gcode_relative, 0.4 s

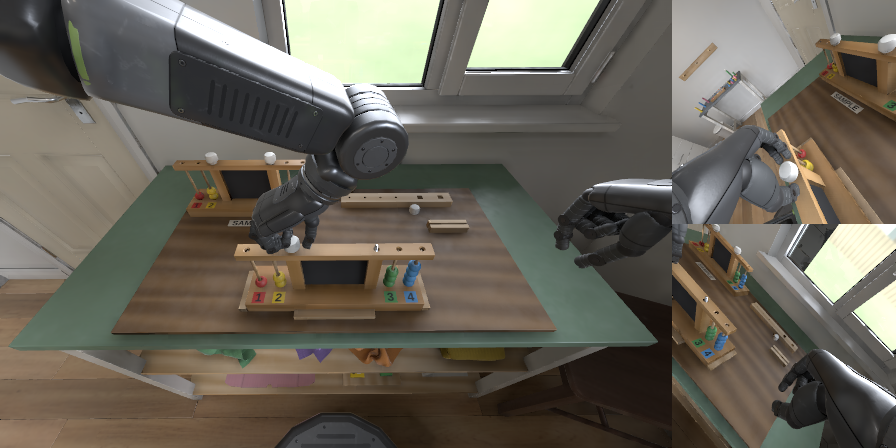R 359 -329 224, 0 0 -100, 96 27 1, 5, tips 15 32 125, 16 61 125, 6 44 74, -10 40 66, -21 39 60. L 412 72 180, 0 0 -100, -3 -100 0, 35, tips 15 -22 125, 24 -72 126, 6 -72 126, -10 -41 66, -22 -39 59. Base. Head 0 37. Camera 159 -2 487, 69 0 -72, 0 -100 0

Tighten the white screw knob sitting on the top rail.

T2 G91 G1 X0.4 Y0.1 Z-0.6 A0.2 B0.1 C-1.4 S7.8
T2 M100 (thumb) 0.0 -10.5 0.1
T2 M100 (index) 0.1 9.4 0.1
T2 M100 (middle) 0.0 10.3 0.1
